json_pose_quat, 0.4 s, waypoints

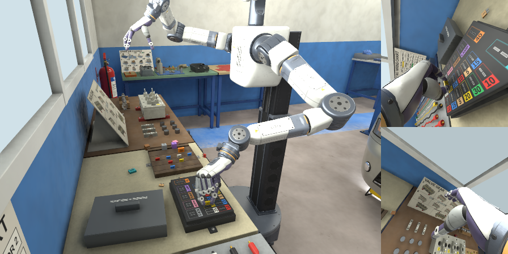R 594 -64 1262, 0 0 -100, 100 0 0, 96, tips 15 -12 123, 21 106 124, 4 106 125, -13 107 122, -28 104 102. L 415 570 855, 9 49 -87, -98 -11 -17, 2, tips 14 -37 123, 15 -64 125, 7 -45 63, -10 -43 56, -22 -42 51. Base. Camera 579 1133 1352, -17 -90 -39, -98 19 0
{"right": {"position": [0.594, -0.064, 1.262], "rotation": [0.000, -0.707, -0.707, -0.001], "gripper": 0.096, "thumb": [0.015, -0.012, 0.123], "index": [0.021, 0.106, 0.124], "middle": [0.004, 0.106, 0.125], "ring": [-0.013, 0.107, 0.122], "little": [-0.028, 0.104, 0.102]}, "left": {"position": [0.415, 0.570, 0.855], "rotation": [0.224, -0.735, 0.628, 0.127], "gripper": 0.002, "thumb": [0.014, -0.037, 0.123], "index": [0.015, -0.064, 0.125], "middle": [0.007, -0.045, 0.063], "ring": [-0.010, -0.043, 0.056], "little": [-0.022, -0.042, 0.051]}, "base": [0.000, 0.000, 0.000]}

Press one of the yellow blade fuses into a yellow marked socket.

{"right": {"position": [0.595, -0.063, 1.261], "rotation": [0.000, -0.707, -0.707, 0.000]}, "left": {"position": [0.419, 0.572, 0.849], "rotation": [0.180, -0.726, 0.642, 0.171], "gripper": 0.000, "thumb": [0.021, -0.071, 0.105], "index": [0.025, -0.018, 0.098], "ring": [-0.010, -0.043, 0.055], "little": [-0.021, -0.042, 0.051]}}
